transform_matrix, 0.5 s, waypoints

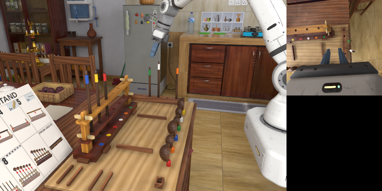R 564 -384 301, 34 -3 -94, -9 -100 0, 26. Base. Camera 393 785 542, 17 -92 -36, -98 -18 -1
matrix: 0.937 -0.088 0.339 0.564 -0.084 -0.996 -0.025 -0.384 0.340 -0.005 -0.940 0.301; gripper: 0.026
base: 0.000 0.000 0.000

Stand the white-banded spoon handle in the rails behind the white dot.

matrix: 0.937 -0.090 0.336 0.528 -0.086 -0.996 -0.029 -0.464 0.337 -0.002 -0.941 0.259
